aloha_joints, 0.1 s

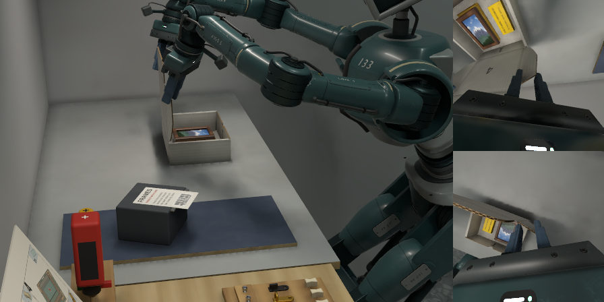R joints 108 37 -91 66 -76 82 -10, 618 -214 993, 30 27 -92, 65 -76 -1, 25. L joints 106 19 -83 74 90 -85 32, 582 41 991, 35 -18 -92, 42 91 -2, 26. Torso joints 243. Base. Camera 495 1671 1505, -3 -93 -38, -100 3 -1
[1.842, 0.334, -1.455, 1.293, 1.573, -1.481, 0.552, 0.23, 1.894, 0.638, -1.583, 1.144, -1.324, 1.439, -0.167, 0.23, 0.243, 0.000, 0.000, 0.000]

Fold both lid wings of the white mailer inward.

[1.849, 0.335, -1.455, 1.336, 1.569, -1.492, 0.592, 0.13, 1.902, 0.666, -1.587, 1.216, -1.334, 1.435, -0.122, 0.13, 0.243, 0.000, 0.000, 0.000]
